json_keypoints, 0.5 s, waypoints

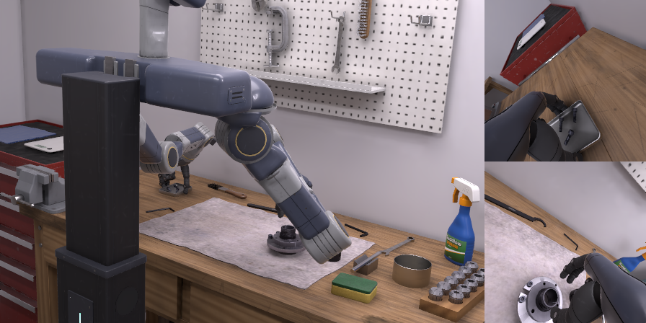R 440 -113 120, 0 0 -100, 98 -19 0, 48, tips 15 15 125, 24 79 126, 6 78 125, -10 40 66, -22 39 59. L 613 461 16, 0 0 -100, 7 -100 0, 71, tips 15 -5 125, 24 -91 126, 6 -90 125, -10 -40 58, -21 -40 53. Base. Camera -932 -956 677, 78 57 -26, 60 -80 4
{"right": {"points": [439.5, -112.5, 239.9, 405.9, -106.4, 119.9, 473.1, -119.4, 119.9], "thumb": [15.2, 15.0, 124.6], "index": [24.1, 78.7, 125.8], "middle": [6.4, 78.0, 125.5], "ring": [-9.6, 40.3, 65.9], "little": [-21.6, 39.5, 59.1]}, "left": {"points": [613.3, 461.5, 135.9, 615.9, 415.6, 16.1, 609.9, 506.1, 15.7], "thumb": [15.2, -4.9, 124.7], "index": [23.5, -91.0, 126.0], "middle": [6.3, -90.1, 125.2], "ring": [-10.0, -40.2, 58.4], "little": [-21.2, -40.0, 53.2]}, "base": [0.0, 0.0, 0.000]}

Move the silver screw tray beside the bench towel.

{"right": {"points": [439.5, -112.7, 239.9, 405.8, -106.4, 119.9, 473.2, -119.5, 119.9], "thumb": [15.2, 15.1, 124.6], "middle": [6.3, 78.1, 125.4], "ring": [-9.6, 40.3, 65.4], "little": [-21.4, 39.5, 59.2]}, "left": {"points": [613.0, 457.0, 152.4, 615.2, 418.7, 32.5, 610.1, 494.4, 32.2], "thumb": [14.6, -17.0, 124.7], "index": [23.4, -88.4, 126.1], "middle": [6.2, -79.8, 124.3], "ring": [-10.7, -42.1, 56.4], "little": [-21.1, -41.1, 51.7]}}
